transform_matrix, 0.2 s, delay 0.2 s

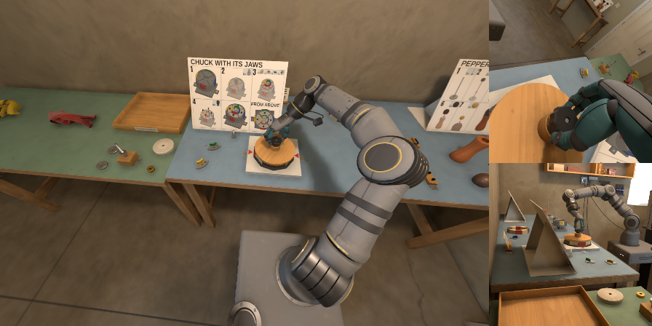R 480 80 951, -1 0 -100, -30 95 0, 36, tips 13 15 104, 18 64 105, 3 63 105. Base. Camera 13 165 1430, 59 5 -81, 8 -100 0
matrix: -0.954 -0.300 -0.007 0.480 -0.300 0.954 0.001 0.080 0.007 0.003 -1.000 0.951; gripper: 0.036; thumb: 0.013 0.015 0.104; index: 0.018 0.064 0.105; middle: 0.003 0.063 0.105
base: 0.000 0.000 0.000

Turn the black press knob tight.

matrix: -0.993 0.114 -0.007 0.480 0.114 0.994 0.004 0.080 0.007 0.003 -1.000 0.952; gripper: 0.021; thumb: 0.015 0.039 0.098; index: 0.017 0.045 0.101; middle: 0.004 0.053 0.102
